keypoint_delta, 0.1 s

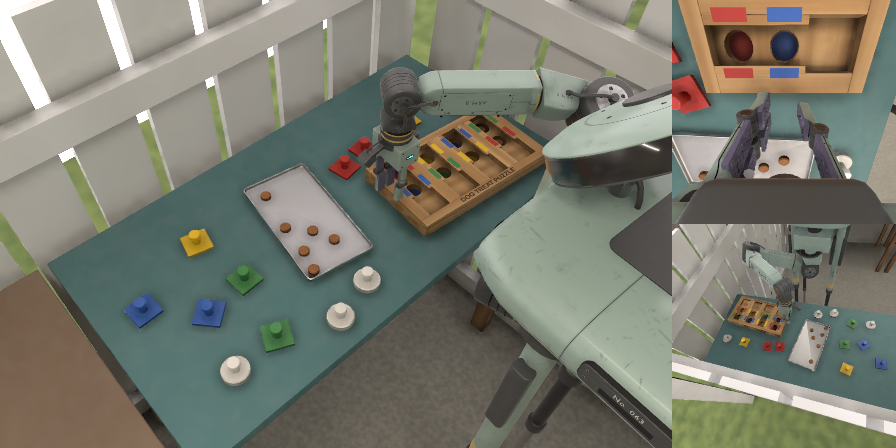R 115 918 843, 1 100 1, 58 0 -81, 32. Base. Camera 996, 0 78 63, 100 0 0

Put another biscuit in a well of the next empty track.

R454508467499500499499500499 B500500500
